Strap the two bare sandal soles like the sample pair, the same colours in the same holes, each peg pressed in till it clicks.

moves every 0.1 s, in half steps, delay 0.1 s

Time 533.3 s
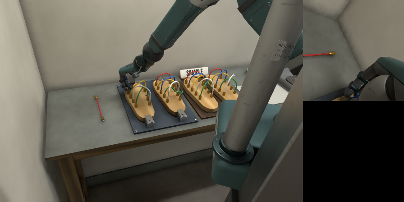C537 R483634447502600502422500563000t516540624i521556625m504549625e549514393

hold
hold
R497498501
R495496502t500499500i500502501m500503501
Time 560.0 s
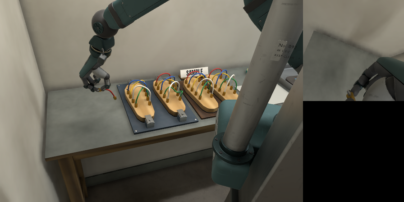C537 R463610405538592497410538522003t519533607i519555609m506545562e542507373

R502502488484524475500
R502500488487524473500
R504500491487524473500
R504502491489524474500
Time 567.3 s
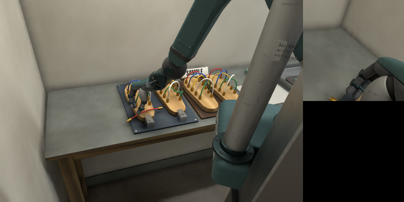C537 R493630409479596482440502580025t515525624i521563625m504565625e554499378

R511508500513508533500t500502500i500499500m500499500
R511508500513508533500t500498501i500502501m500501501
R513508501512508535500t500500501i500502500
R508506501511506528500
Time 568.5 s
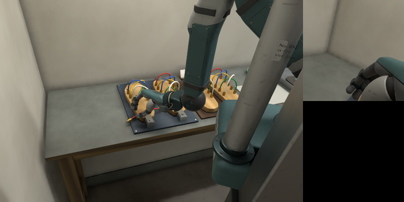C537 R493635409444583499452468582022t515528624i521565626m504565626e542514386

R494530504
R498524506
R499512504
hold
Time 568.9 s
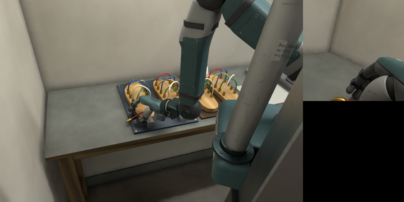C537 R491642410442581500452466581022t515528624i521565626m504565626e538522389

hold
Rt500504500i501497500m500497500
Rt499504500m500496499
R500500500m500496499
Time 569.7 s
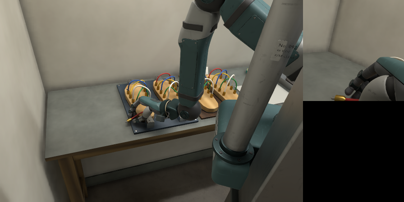C537 R491642410442581500452466581010t515535625i522561626m504559624e538523389

Rt501506499i499495499m500496499
Ri499495499m500496499
Ri499496499m500496499
Ri500495498m500496499
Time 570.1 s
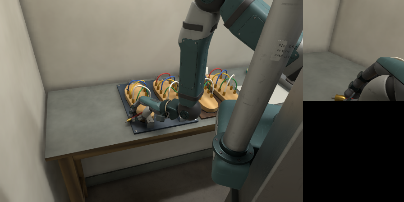C537 R491642410442581500452466581001t516539624i521556625m504555623e538523389

Ri500494498m500496499
Ri500494498m500498500
Ri500495498m500497498
Ri500494497
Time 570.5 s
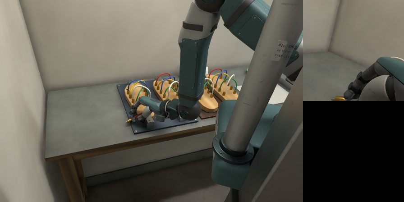C537 R491642410442581500452466581000t516538624i521552624m504553624e538523389

hold
Ri499496499
hold
hold
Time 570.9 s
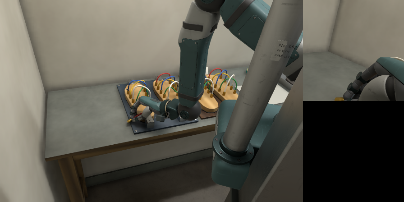C537 R491642410442581500452466581000t515538624i521549623m504553623e538523389

Ri499498500
hold
Ri499499499
Ri500502500
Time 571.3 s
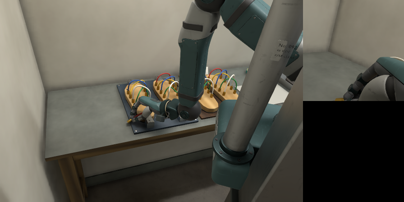C537 R491642410442581500452466581000t515538624i520549623m504552623e538523389

Ri501503500
hold
Ri501500500
R502496501i500499500
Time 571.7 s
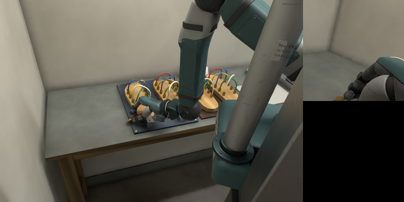C537 R491642410442581500452466581000t515539624i521551623m504553623e538523389

R502482501498500499500
R504464501496502494500i499498499
R507442505494502489500i499497499
R512426507493502484500
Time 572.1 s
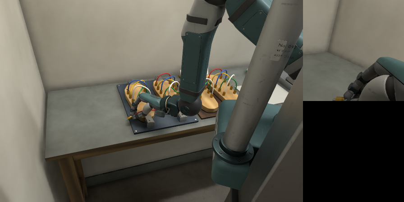C537 R491637410444583499452468582000t515539624i521551623m504552623e540518387

R522412510492502477500i500497499
R529406513492500471500i500496499
R531406514491498467500
R528416515494494466500i500496498
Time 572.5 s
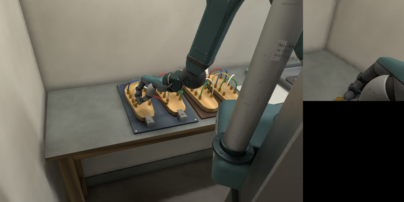C537 R497620412458591494448482584000t515538624i521550623m504552622e557498378

R515436517500488468500
R504458517503482469500i500498499
R495474518507476471500i500498499
R490482515508474473500
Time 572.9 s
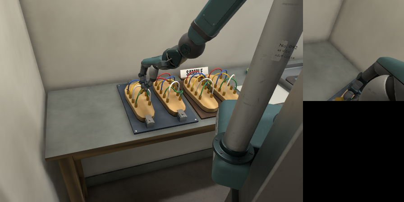C537 R500608415480598491438494578000t515538624i521550623m504552622e571487370

R487486517509472476500
R486490520511472476500
R478494534512472479500
R471500549513472482500
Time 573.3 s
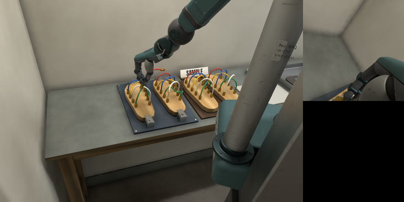C537 R498605419499600496423502564000t516538624i521550623m504552622e571487370

R463510569516476487500
R458516582519478490500i499498499
R455518590520478493500
R455520590520480493500
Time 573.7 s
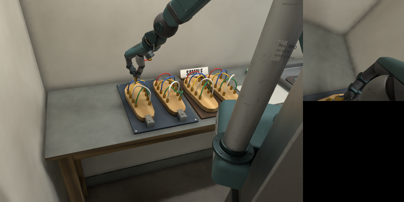C537 R490608434509599508413503550000t515538624i521550623m504552622e564493377

R456524588520480493500
R461530584519482495500i500497499
R479550565517490500500
R495566541515496506500
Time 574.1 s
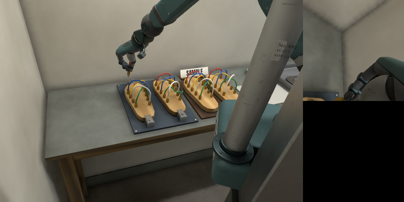C537 R482613453512597522408502538000t515538624i520550623m504552622e556503387

R506570524510500508500
R508562514506502507500
R504550506i500498499
R502538501
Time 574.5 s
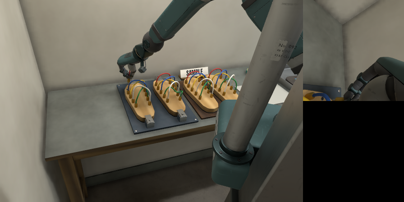C537 R482627457508596528408497538000t515538624i520550623m504552622e551511393

R501520498502500501500i501499499
hold
hold
hold
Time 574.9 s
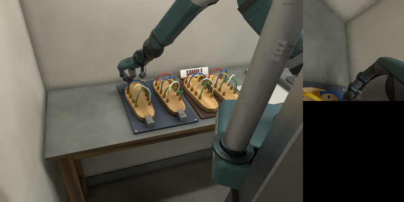C537 R482630457507595529408496538000t516538624i522550623m504552623e549514395

hold
Ri499497499
hold
hold
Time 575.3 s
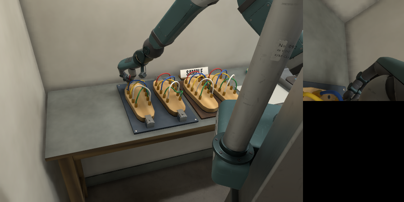C537 R482630457508595529408496538000t516538624i521550623m504552623e549514395

hold
hold
Ri499498499
R500500500
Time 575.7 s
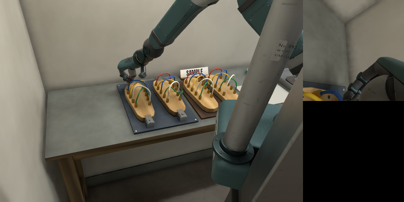C537 R482630457508595529408496538000t516538624i521550623m504552623e549514395

R495502496500498500500
R492506493
R494510493
R499510497
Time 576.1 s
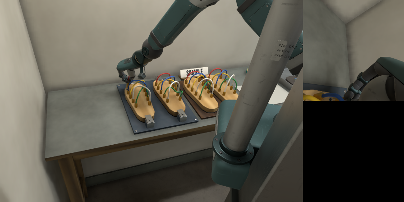C537 R481631456507595529407496537000t515538624i520550623m504552622e549515395

R500510500
R500508500
R500508496497504501500
R500508494493508502500
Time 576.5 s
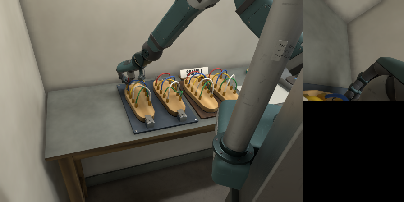C537 R481633456507595529407496537000t515538624i520550623m504552622e548516395

R498508493488512504500t502506499
R498506493483518504500t502507499
R500506496479524505500t502507498
R501506498478526507500t503509497
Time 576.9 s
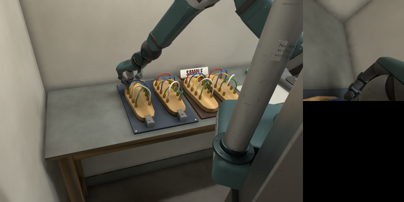C537 R481633455506598519412497547000t515539625i520550623m504552622e548516395

R500506500482524508500t503509497
R501504503485520505500t503510497
R501504503487518506500
R501504503490516505500t501501500i501499500
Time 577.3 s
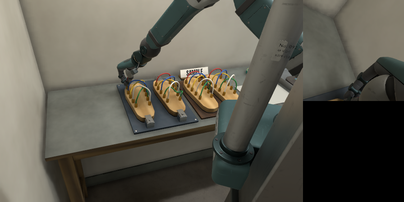C537 R480633455504600506420499560000t516541624i520550623m504552622e548516396

Ri501498500
R503504499497504501500t501501499
Ri500499500
Rt500502499
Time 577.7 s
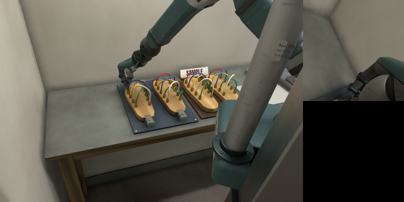C537 R480633455502600503424499565000t516539624i521550623m504552622e548517396

hold
hold
R501506498
R501508498
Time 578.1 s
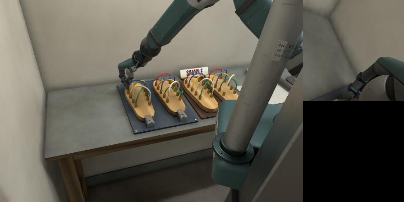C537 R481633455502600503424499565000t516539624i521550623m504551622e548517396

R501512498
R501514496i499500500m500498501
Ri499501500m501497500
R503510499t500505499
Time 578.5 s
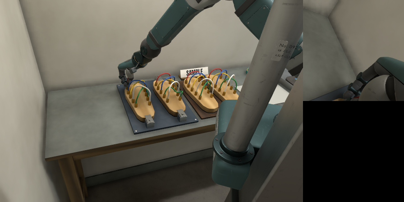C537 R481634454501600503424499565000t516539624i521551624m504549621e548517396

Ri500499499m501500500
Rt499505499
Rt498506499m500500501
hold
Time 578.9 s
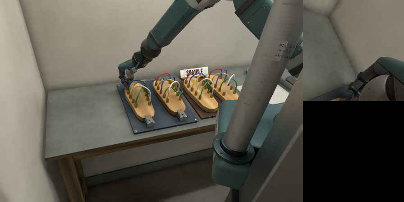C537 R481634454501600503424499565000t517540624i521553624m505550621e548517396

hold
R498508499
R496510499t497499499i500498499
R499516497t496499499
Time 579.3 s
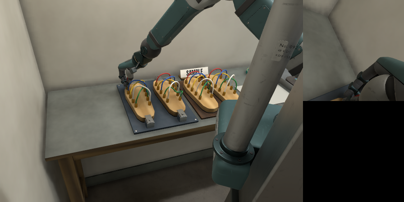C537 R481634455501600503424499565000t517541625i521554624m505549622e548517396

R501520496t495499499i499499500
R501524496t495501498i499500500m500502501
R501520498t497505498
Rt499508497
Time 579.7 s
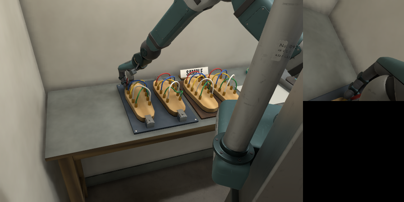C537 R481636454501600503424499565000t514538624i520553624m505547620e548518397

hold
hold
hold
R501508498t502498501i501505502m499504505
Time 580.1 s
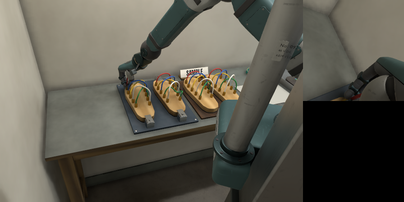C537 R481636454501600503424499565000t513539624i520553624m505547620e547518397

R500502500
R497498501m499503505
R498494499m500500503
R498490499t500501500i500499500m500499501
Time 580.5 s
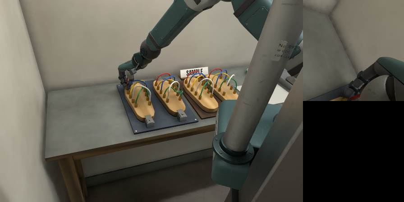C537 R481635455502600502424500565003t515536624i521558626m504550625e548518397

R500490500t500505499i500496499m500500499
Rt500506499m500500499
Rm500500499
hold
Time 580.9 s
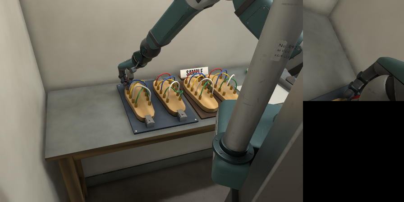C537 R481634455502600502424500565000t515539624i521555625m504549625e548517396

Ri500499500
hold
hold
Rm500499500
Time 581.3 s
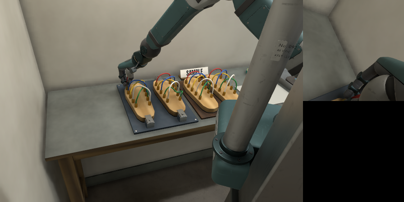C537 R481634455502600502424500565000t515539624i521554625m504549624e548517396

hold
hold
Rt501504499
Ri500499500
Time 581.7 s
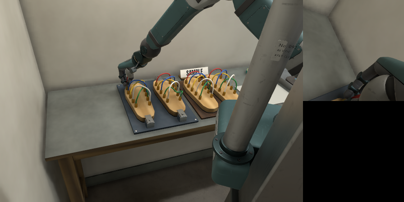C537 R481634455502600502424500565000t515539624i521554625m504549625e548517396

hold
hold
hold
hold
